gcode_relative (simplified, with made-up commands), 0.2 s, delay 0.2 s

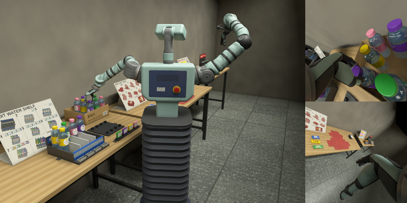R 383 -410 611, 0 0 -100, 100 0 0, 81, tips 13 -10 103, 18 89 104, 3 90 105. L 309 629 149, 0 1 -100, 51 -86 0, 21, tips 13 -20 104, 18 -54 105, 3 -53 105. Base. Camera -1565 -8 759, 95 6 -30, 7 -100 0

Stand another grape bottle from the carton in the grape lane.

T1 G91 G1 X0.0 Y0.6 Z0.2
T2 G91 G1 X-0.4 Y-0.1 Z44.3 A0.0 B0.0 C2.6 S6.2
T2 M100 (thumb) 0.8 -0.9 -0.2
T2 M100 (index) -0.8 1.0 -0.2
